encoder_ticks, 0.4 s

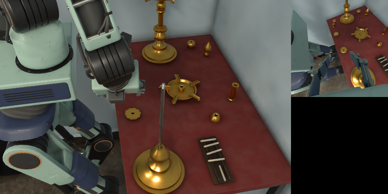R joints 65 19 7 138 24 55 -160, 217 -109 945, 7 57 -82, 99 -11 0, 80. Torso joints 375. Base. Camera 193 -650 1466, 12 69 -71, 99 -17 0
2783,2260,2127,3617,2321,2669,223,80,375,0,0,2048

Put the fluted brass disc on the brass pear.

2613,2334,2236,3632,2291,2558,262,80,375,0,0,2048
